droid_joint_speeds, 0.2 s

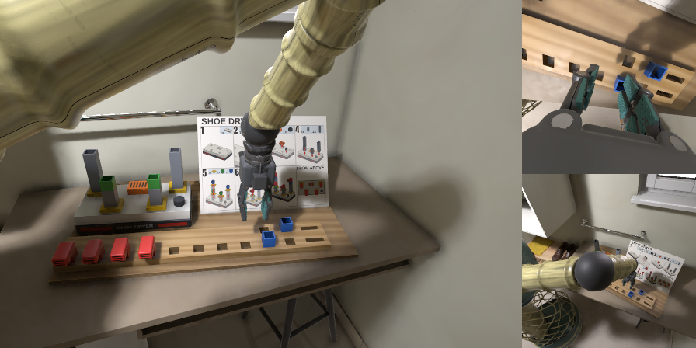R joints 125 40 20 105 -67 -43 10, 706 -362 133, 0 1 -100, 48 -88 -1, 44. Torso joints 712. Camera 72 -561 633, 83 24 -51, 32 -95 6

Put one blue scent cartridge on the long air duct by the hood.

[-0.10, 0.16, -0.09, -0.15, -0.04, 0.06, -0.23, 0.60, -0.003]
